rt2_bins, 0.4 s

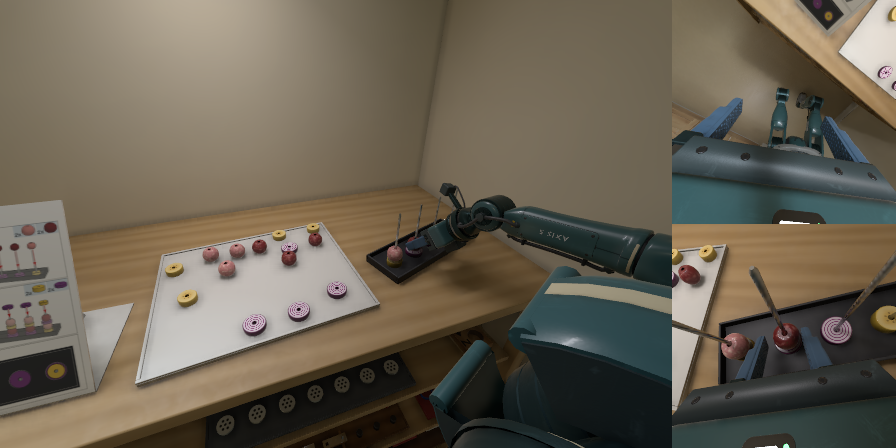R 400 -598 51, 71 -5 -71, -7 -100 0, 47. L 376 181 323, 0 0 -100, 0 -100 0, 110. Base. Head -41 31. Camera 97 -59 452, 65 -56 -51, -66 -76 0

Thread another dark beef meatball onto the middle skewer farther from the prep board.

0 113 178 166 128 127 133 130 128 128 128 128 128 128 0 128 128 128 128 128
